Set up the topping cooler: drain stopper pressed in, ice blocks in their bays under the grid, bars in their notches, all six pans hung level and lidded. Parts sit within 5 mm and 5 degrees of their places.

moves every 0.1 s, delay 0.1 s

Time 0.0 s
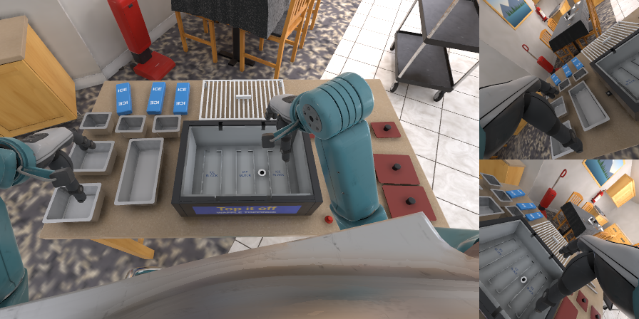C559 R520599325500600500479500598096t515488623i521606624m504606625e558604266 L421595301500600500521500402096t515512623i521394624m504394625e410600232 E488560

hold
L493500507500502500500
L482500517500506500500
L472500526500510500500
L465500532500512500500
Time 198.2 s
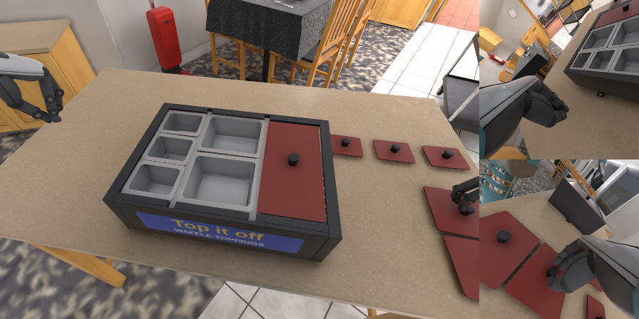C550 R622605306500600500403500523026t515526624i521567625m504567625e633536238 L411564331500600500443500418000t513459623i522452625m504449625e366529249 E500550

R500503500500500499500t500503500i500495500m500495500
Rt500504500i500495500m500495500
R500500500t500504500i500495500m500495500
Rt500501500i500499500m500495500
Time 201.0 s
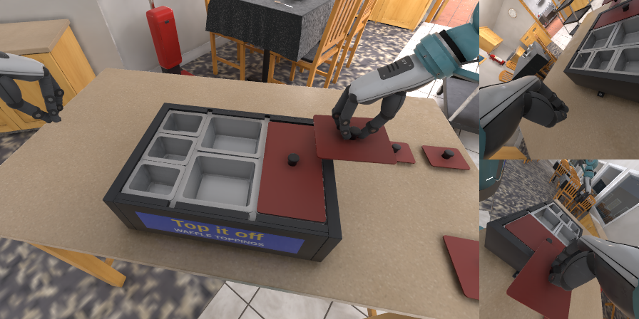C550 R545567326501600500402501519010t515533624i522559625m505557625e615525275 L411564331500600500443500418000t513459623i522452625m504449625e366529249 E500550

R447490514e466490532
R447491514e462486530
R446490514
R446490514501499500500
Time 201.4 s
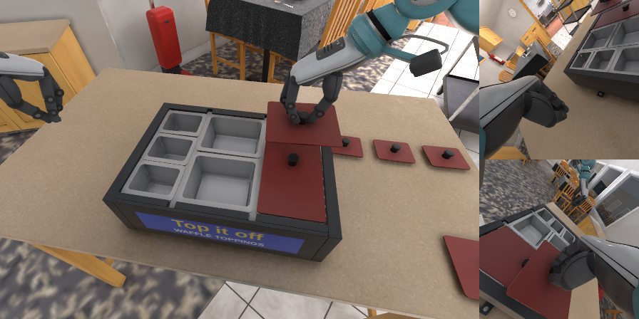C550 R522563332501600499402501518010t515533624i522559625m505557625e599521288 L411564331500600500443500418000t513459623i522452625m504449625e366529249 E500550

R448494514
R451501513
R460515510e467504513
R472528507e476510510
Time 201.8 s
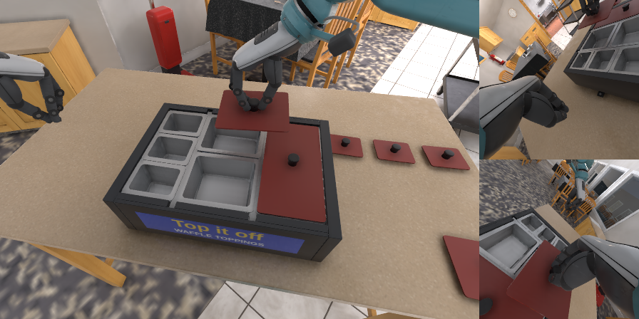C550 R500562338501600499402501517010t515533624i522559625m505557625e581520297 L411564331500600500443500418000t513459623i522452625m504449625e366529249 E500550

R485532505e488514506
R495529502e497514503
R500517500e501509501
R501507500e501504500
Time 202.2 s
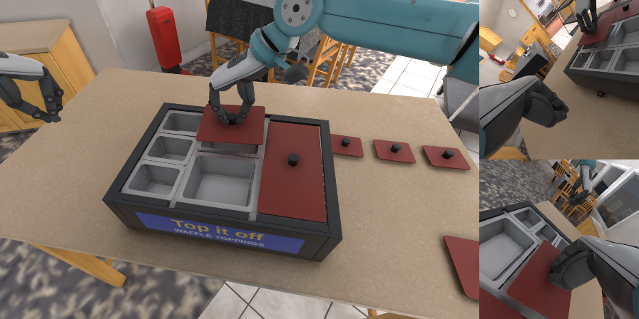C550 R494574339501600500402501517010t515533624i522559625m505557625e577525298 L411564331500600500443500418000t513459623i522452625m504449625e366529249 E500550

R500501500
Lt501499499
R500500500500499500500
hold
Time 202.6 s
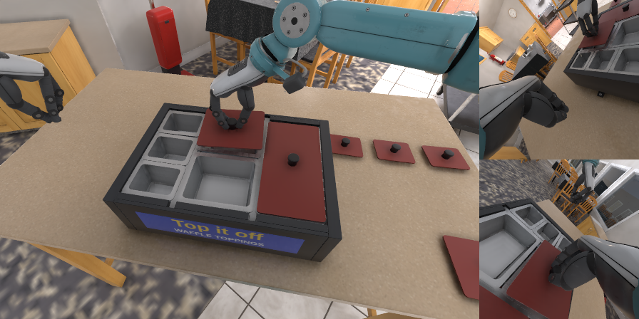C550 R494575339501600500402501517010t515533624i522559625m505557625e577526298 L411564331500600500443500418000t513459623i522452625m504449625e366529249 E500550

hold
R500501500500501501500
R500502500499502501500t503514496i498488496m500496499
R501502500499502501500 Lt501498500
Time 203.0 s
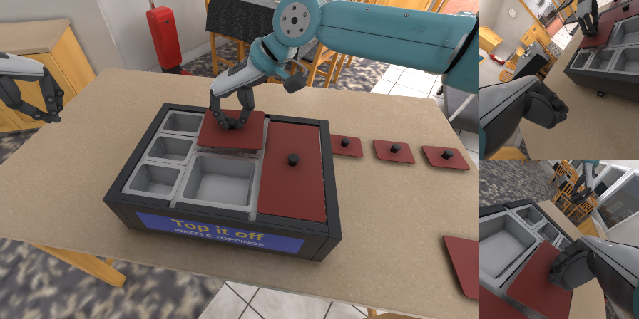C550 R494575339500600500401500517010t515533624i522559625m505557625e578526298 L411564331500600500443500418000t513459622i522452625m504449625e366529249 E500550

R500502500499502501500
R500503500499503501500
R501503500
R501502500499502501500
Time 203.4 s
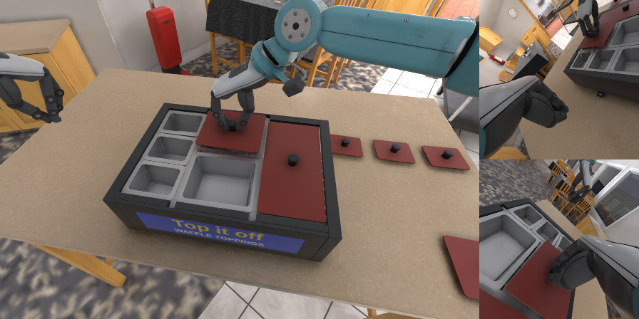C550 R494577339498600498402499521010t516533624i521559626m504557625e579527298 L411564331500600500443500418000t513459623i522452625m504449625e366529249 E500550

R500502500498502501500
R500503500
R500505500
R500505500
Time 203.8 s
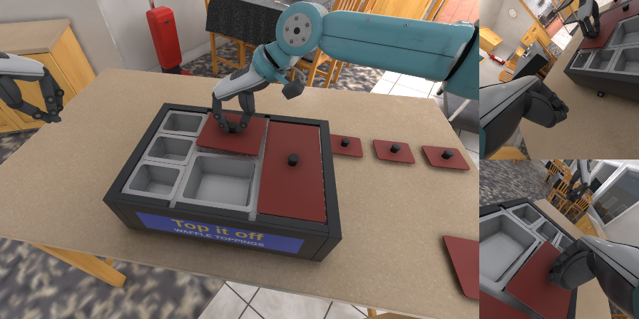C550 R494578339497600496403498523010t516533624i521559626m504557625e579528298 L411564331500600500443500418000t513459623i522452625m504449625e366529249 E500550

R500505500t501515495
hold
R500502500
hold
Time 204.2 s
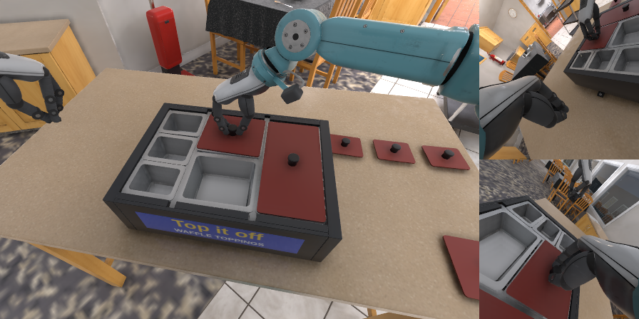C550 R494580339497600496403498523012t515531624i521560626m504557625e579529298 L411564331500600500443500418000t513459623i522452625m504449625e366529249 E500550

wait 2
Rt501507498i500494498m500498499
Rt500501500i500499500m500499500
R500500500t500499500i500501500m500501500
Rt500498500i500502500m500502500
R500499500t500498500i500502500m500503500
R500498499t500497500i500503500m500503500
R500497500t500491500i500510499m500512500
R500495500m500512499
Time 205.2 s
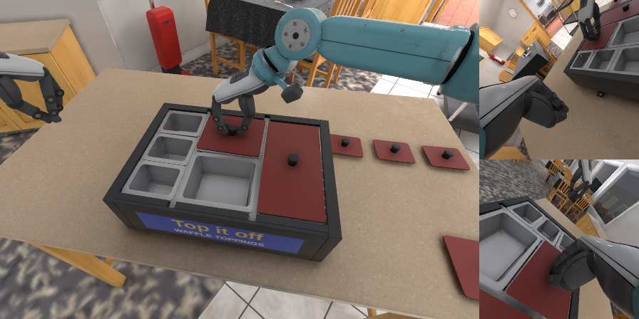C550 R494579339498600496403498523021t515527624i521564626m504563625e579529298 L411564331500600500443500418000t513459623i522452625m504449625e366529249 E500550

R500486500t500495500m500510500
R502475499t500499500i500502500m500503500e502485498
R511465494e511479494
R522464488e523480489
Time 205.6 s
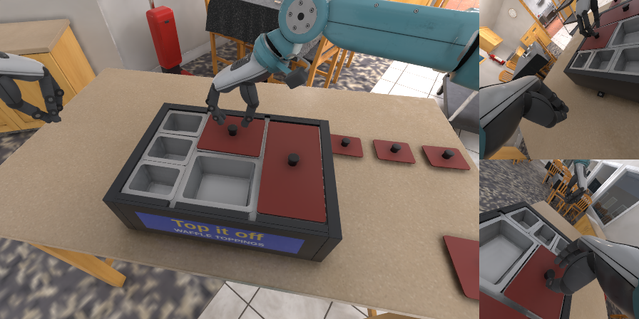C550 R496569338497600497403498523034t515522624i521571625m504572625e581523297 L411564331500600500443500418000t513459623i522452625m504449625e366529249 E500550

R534477482
R543494478500500500500
R546505477
R547509476500500499500e542505474
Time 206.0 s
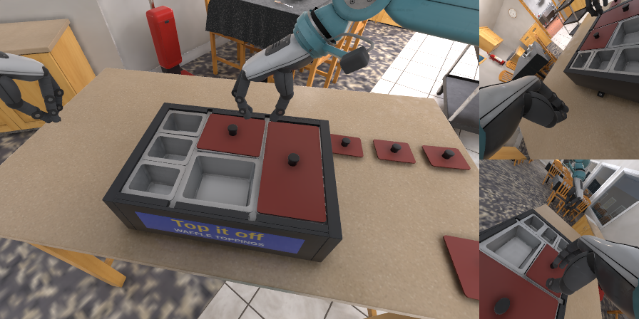C550 R513564330497600497403498523034t515522624i521571625m504571625e598521289 L411564331500600500443500418000t513459623i522452625m504449625e366529249 E500550

R547511476500499499500e540506471
R547511475e539507467
R547512475
R546511476
